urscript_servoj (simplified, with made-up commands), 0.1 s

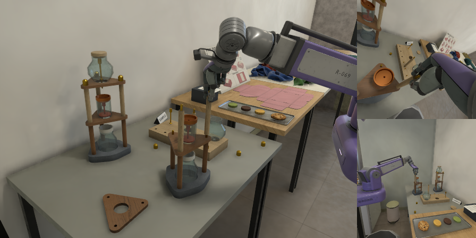R joints -27 107 30 -37 -101 77, 555 135 311, 1 1 -100, 50 -86 -1, 10, tips 16 34 122, 24 60 122, 6 59 123, -7 29 65, -17 31 57. Torso joints 602. Base. Camera 355 941 587, 32 -86 -40, -93 -36 2
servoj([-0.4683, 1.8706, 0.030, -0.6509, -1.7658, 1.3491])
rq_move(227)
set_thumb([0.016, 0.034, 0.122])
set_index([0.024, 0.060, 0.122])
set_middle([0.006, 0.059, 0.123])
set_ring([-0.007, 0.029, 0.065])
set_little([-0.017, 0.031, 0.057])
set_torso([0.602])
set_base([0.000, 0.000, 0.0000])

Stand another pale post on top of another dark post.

servoj([-0.4671, 1.8700, 0.029, -0.6478, -1.7637, 1.3494])
rq_move(220)
set_thumb([0.016, 0.032, 0.122])
set_index([0.023, 0.061, 0.122])
set_middle([0.006, 0.060, 0.123])
set_ring([-0.008, 0.029, 0.065])
set_little([-0.016, 0.031, 0.058])
set_base([0.000, 0.000, -0.0001])
